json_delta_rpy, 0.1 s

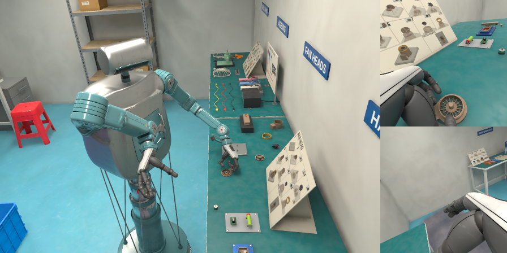R 429 -283 394, 83 -9 -55, -15 -99 -6, 96, tips 15 -12 123, 21 106 124, 4 106 125. L 371 308 20, -8 -50 -86, -99 14 1, 31, tips 16 -15 107, 16 -78 108, 6 -44 74. Base. Camera 952 -842 1045, -50 71 -50, 84 54 -7

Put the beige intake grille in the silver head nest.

{"left": {"position": {"x": -0.1, "y": -3.4, "z": -3.9}}}
